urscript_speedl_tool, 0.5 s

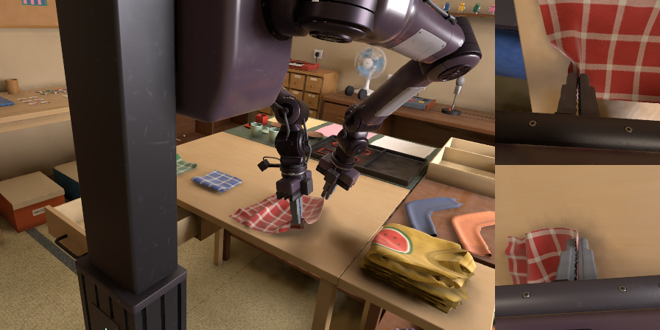R 273 496 972, -13 94 31, 76 29 -58, 2. L 164 497 823, 17 98 -11, 58 -1 81, 3. Base. Camera 1332, 2 39 92, 100 -6 0

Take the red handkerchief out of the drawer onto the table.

speedl(in_tool([-0.004, 0.065, 0.027, 0.04, 0.01, 0.00]), a=5) # right
rq_move(255) # right
speedl(in_tool([-0.046, -0.001, 0.055, 0.04, 0.01, 0.04]), a=5) # left
rq_move(255) # left
set_base([0.000, 0.000, 0.000])
